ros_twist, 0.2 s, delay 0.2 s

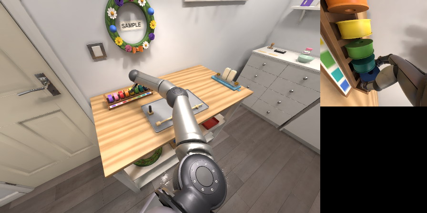R 615 -510 61, -19 -55 -82, 94 -33 1, 49, tips 13 7 105, 20 69 105, 5 70 105, -9 36 47. Base. Head -50 45. Camera 103 -65 517, 45 -54 -71, -77 -64 0

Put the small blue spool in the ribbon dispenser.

twist: {linear: {x: 0.004, y: 0.014, z: -0.015}, angular: {x: -0.23, y: 0.07, z: 0.00}}
gripper: {position: 0.035}
thumb: {thumb_x: -0.006, thumb_y: -0.067, thumb_z: 0.009}
index: {index_x: 0.005, index_y: 0.038, index_z: 0.004}
middle: {middle_x: 0.001, middle_y: 0.038, middle_z: 0.011}
ring: {ring_x: 0.000, ring_y: 0.000, ring_z: 0.000}
cmd_vel: {linear: {x: 0.000, y: 0.000}, angular: {z: 0.00}}
head: {pan: 0.00, tilt: 0.00}
